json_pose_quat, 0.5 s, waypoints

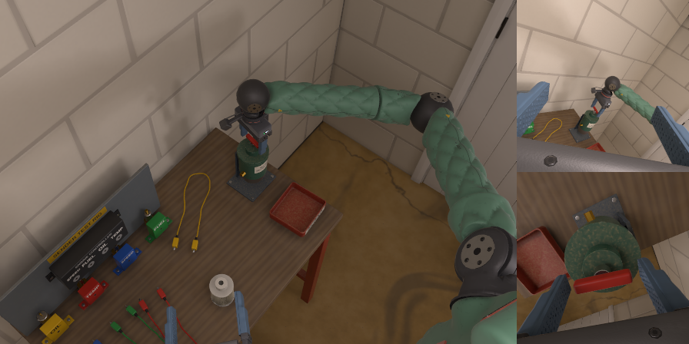R 706 -579 233, 0 0 -100, 84 -55 0, 73. L 590 52 660, 41 -91 -7, -87 -42 26, 110. Camera 425 311 1584, 15 -50 -85, -95 -30 1
{"right": {"position": [0.706, -0.579, 0.233], "rotation": [0.001, 0.880, 0.476, -0.002], "gripper": 0.073}, "left": {"position": [0.590, 0.052, 0.660], "rotation": [0.442, 0.663, -0.310, 0.518], "gripper": 0.110}}

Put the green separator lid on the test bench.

{"right": {"rotation": [0.000, 0.880, 0.476, -0.002], "gripper": 0.032}, "left": {"rotation": [0.442, 0.664, -0.310, 0.518]}}
